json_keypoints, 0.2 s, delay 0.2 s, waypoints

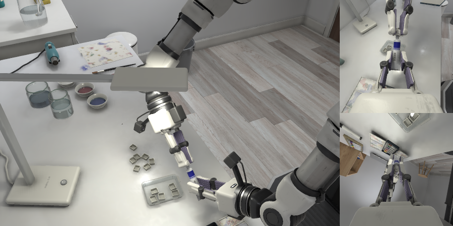R 666 -72 877, -11 73 -68, -79 -47 -38, 13. L 657 -19 835, 37 -83 -42, -93 -32 -18, 20. Camera 909 375 1462, -32 -69 -65, -91 42 -1
{"right": {"points": [679.0, -159.3, 958.8, 679.4, -64.4, 883.5, 653.4, -80.0, 870.9]}, "left": {"points": [612.7, 80.5, 885.5, 638.4, -25.1, 831.1, 675.2, -12.5, 838.2]}}

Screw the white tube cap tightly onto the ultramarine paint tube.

{"right": {"points": [679.2, -157.5, 956.9, 678.0, -63.5, 881.0, 655.0, -77.3, 869.8]}, "left": {"points": [612.7, 79.7, 885.6, 641.0, -25.1, 831.7, 672.4, -14.3, 837.7]}}
